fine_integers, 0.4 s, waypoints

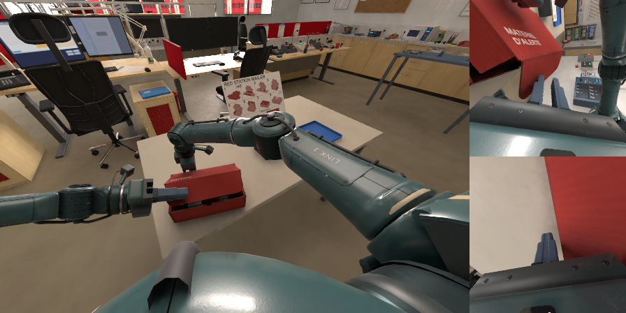R 585 27 59, 18 -1 -98, -98 3 -18, 0. L 384 49 182, 8 -93 -36, -30 -36 88, 15. Base. Head -16 43. Camera 109 -23 549, 70 -20 -68, -27 -96 0
58539,2738,5911,-20948,21652,-2041,0,38384,4884,18158,19302,-2371,2791,1548,0,0,0,-2777,7504

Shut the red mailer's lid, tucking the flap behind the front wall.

58729,2681,5199,-20949,21649,-2036,0,37833,4882,15901,18780,-4237,5589,1581,0,-5,0,-2758,7500
